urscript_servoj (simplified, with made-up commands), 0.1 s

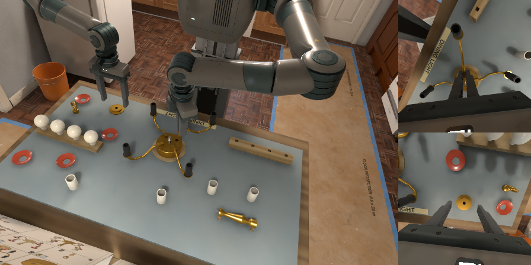R joints 77 56 -93 132 -105 85 -103, 439 -260 60, 0 0 -100, 0 -100 0, 80. L joints 88 21 -98 106 -89 83 35, 520 37 96, -10 1 -99, 76 65 -7, 10. Torso joints 787. Base. Camera 1111 212 757, -67 -13 -73, -30 95 10
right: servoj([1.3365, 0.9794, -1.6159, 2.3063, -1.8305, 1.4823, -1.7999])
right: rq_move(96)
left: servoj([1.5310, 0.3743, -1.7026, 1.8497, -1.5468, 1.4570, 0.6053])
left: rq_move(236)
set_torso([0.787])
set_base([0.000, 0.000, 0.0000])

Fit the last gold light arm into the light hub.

right: servoj([1.3371, 0.9791, -1.6152, 2.3063, -1.8296, 1.4825, -1.7997])
left: servoj([1.5244, 0.3440, -1.7037, 1.8208, -1.5484, 1.4559, 0.6860])
left: rq_move(255)
set_base([0.000, 0.000, -0.0002])
